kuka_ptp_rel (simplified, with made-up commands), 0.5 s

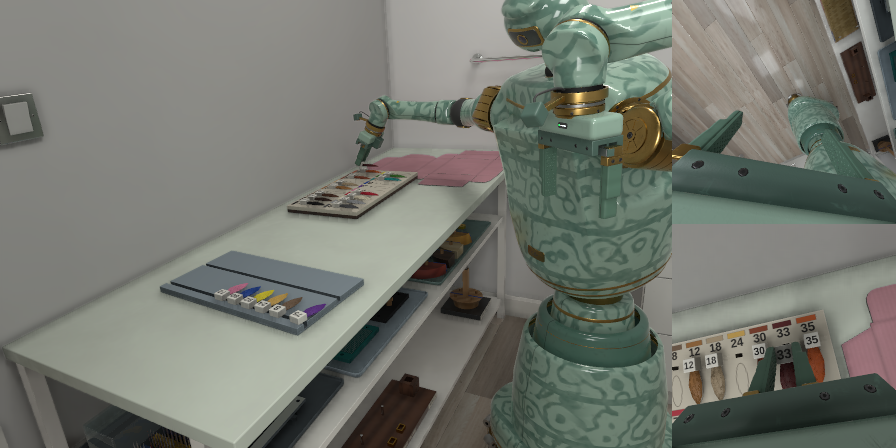R joints 133 111 -107 68 -125 78 -18, 313 -824 79, 34 -33 -88, -71 -70 -1, 22. L joints 28 128 7 132 163 -98 67, 336 333 250, -4 0 -100, 1 -100 0, 110. Torso joints 194. Base. Camera 823 931 490, -21 -92 -33, -96 25 -10

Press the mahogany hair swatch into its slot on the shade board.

R: PTP_REL {A1 1.20, A2 -1.76, A3 -4.67, A4 -3.11, A5 2.74, A6 -4.25, A7 1.31}
R: GRIP(0.1)
